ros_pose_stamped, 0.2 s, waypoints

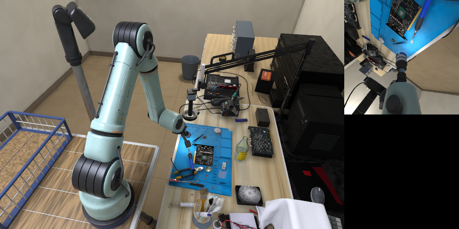R 465 375 174, 27 49 -83, -62 -57 -54, 0. Camera 547 -392 971, -15 74 -66, 98 19 -1
pose: {position: {x: 0.4651, y: 0.3747, z: 0.1738}, orientation: {x: -0.885, y: 0.363, z: -0.035, w: 0.290}}
gripper: {position: 0.0000}

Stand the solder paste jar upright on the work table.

pose: {position: {x: 0.4349, y: 0.4025, z: 0.1409}, orientation: {x: -0.869, y: 0.411, z: -0.027, w: 0.274}}
